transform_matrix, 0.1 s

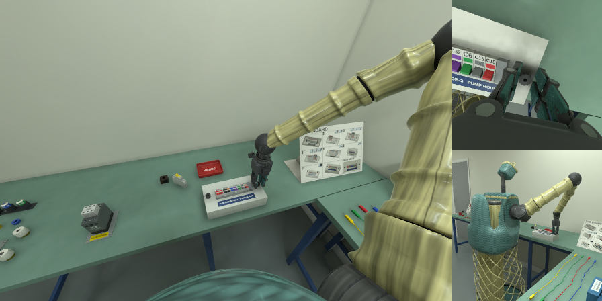R 553 -325 86, -1 0 -100, -2 -100 0, 28. Base. Camera 132 -26 675, 75 -23 -62, -30 -96 0
matrix: 1.000 -0.022 -0.012 0.553 -0.022 -1.000 0.000 -0.325 -0.012 0.000 -1.000 0.086; gripper: 0.028
base: 0.000 0.000 0.000

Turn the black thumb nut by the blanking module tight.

matrix: 1.000 -0.024 -0.009 0.574 -0.024 -1.000 -0.003 -0.324 -0.009 0.003 -1.000 0.086
base: 0.000 0.000 -0.001
